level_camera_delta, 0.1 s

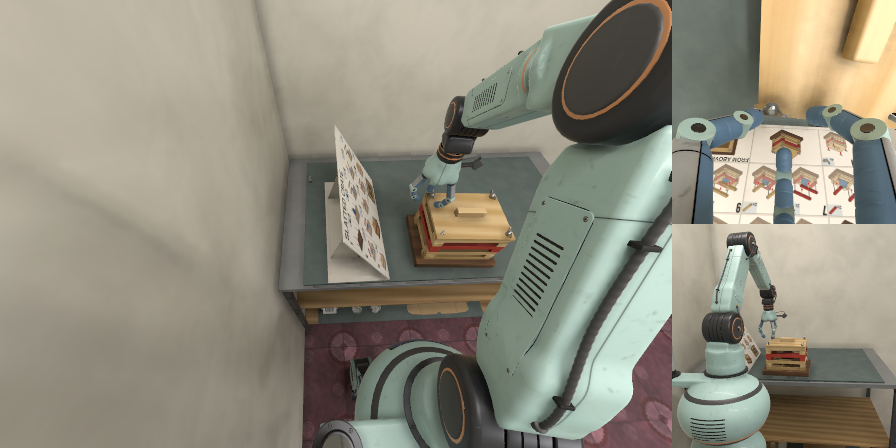R 270 541 447, 0 100 0, -40 0 -92, 48, tips 0 -31 146, 28 16 146, -29 17 146. Base. Camera 737, 0 84 54, 100 0 0

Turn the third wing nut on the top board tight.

R501500501500500500504t500495502i500500500m500500500 B500500500
